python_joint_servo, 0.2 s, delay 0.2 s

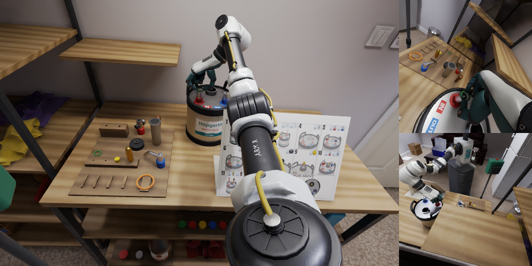R joints 67 62 47 69 -106 -59, 436 -652 240, 1 5 -100, 85 53 3, 12, tips 17 28 106, 17 66 108, 6 43 69, -10 41 61, -21 40 55. Torso joints 282. Base. Head -56 38. Camera 82 -78 609, 38 -65 -65, -83 -56 7
arm.servo_j([1.161, 1.087, 0.823, 1.197, -1.850, -1.034])
arm.gripper.move(0.012)
arm.move_thumb(0.017, 0.028, 0.106)
arm.move_index(0.017, 0.066, 0.108)
arm.move_middle(0.006, 0.043, 0.069)
arm.move_ring(-0.010, 0.041, 0.061)
arm.move_little(-0.021, 0.040, 0.055)
torso.move(0.282)
base.move(0.000, 0.000, 0.000)
head.move(-0.979, 0.663)

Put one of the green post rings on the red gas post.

arm.servo_j([1.336, 1.032, 0.622, 1.039, -1.887, -1.124])
arm.gripper.move(0.010)
arm.move_thumb(0.017, 0.029, 0.105)
arm.move_index(0.017, 0.064, 0.107)
